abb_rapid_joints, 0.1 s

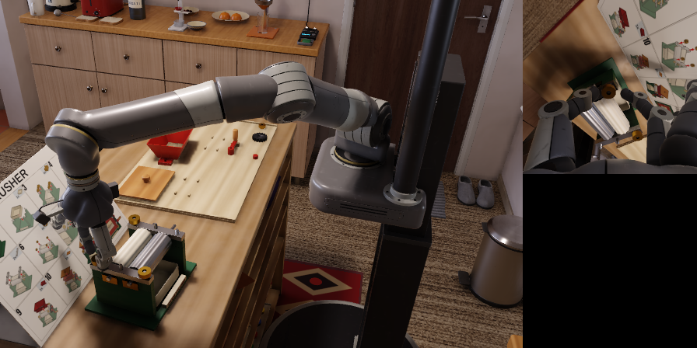R joints -69 59 -51 60 14 93 34, 550 507 148, 0 0 -100, 81 -58 0, 37, tips 0 -31 176, 30 124 157, 0 29 178, -30 125 157. Torso joints 798. Base. Camera 37 1229 877, 19 -82 -53, -97 -25 4
MoveAbsJ [-69.2,58.9,-50.7,59.6,14.5,93.3,33.9], vmax, fine, tool0;
g_MoveTo 36.7;
Set_thumb [0.0,-30.8,175.6];
Set_index [30.3,124.4,156.7];
Set_middle [0.0,29.2,177.9];
Set_ring [-30.3,125.1,156.6];
Set_torso [798.5];
Set_base [0.0,0.0,0.0];

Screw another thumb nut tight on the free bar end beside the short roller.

MoveAbsJ [-67.0,57.1,-45.4,59.4,10.9,91.6,9.8], vmax, fine, tool0;
Set_thumb [0.0,-31.0,175.6];
Set_index [30.3,124.5,156.7];
Set_middle [0.0,29.9,177.9];
Set_ring [-30.3,125.6,156.2];
